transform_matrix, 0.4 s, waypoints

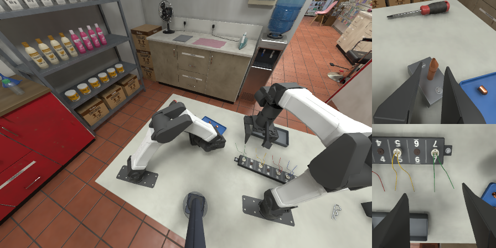R 280 -216 153, -2 0 -100, -1 100 0, 75. L 385 106 79, 70 59 -40, 64 -77 -2, 32. Camera -85 18 642, 63 15 -76, 23 -97 0
right matrix: -1.000 -0.010 -0.019 0.280 -0.010 1.000 0.005 -0.216 0.019 0.005 -1.000 0.153; gripper: 0.075
left matrix: 0.319 0.641 0.698 0.385 0.249 -0.767 0.591 0.106 0.914 -0.015 -0.404 0.079; gripper: 0.032

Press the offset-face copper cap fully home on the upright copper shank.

right matrix: -1.000 -0.009 -0.019 0.280 -0.009 1.000 0.004 -0.216 0.019 0.004 -1.000 0.153
left matrix: 0.308 0.636 0.707 0.358 0.261 -0.771 0.580 0.079 0.915 0.006 -0.404 0.117
